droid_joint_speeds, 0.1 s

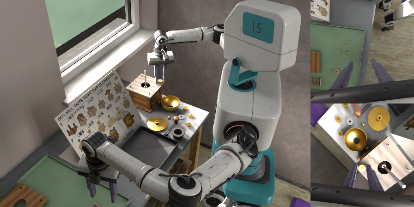R joints 84 68 -85 93 -92 90 -88, 465 -415 131, 0 0 -100, 92 39 0, 31. L joints 124 62 -121 91 -75 90 -67, 470 400 227, 0 0 -100, -100 3 0, 64. Torso joints 377. Base. Camera 137 1009 1215, 18 -74 -65, -97 -24 0

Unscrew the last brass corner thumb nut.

[-0.08, 0.00, 0.09, -0.01, -0.03, 0.02, 2.23, 0.76, -0.01, 0.00, 0.00, 0.01, -0.01, -0.01, 0.01, 0.50, 0.006, 0.000, 0.000, 0.00]
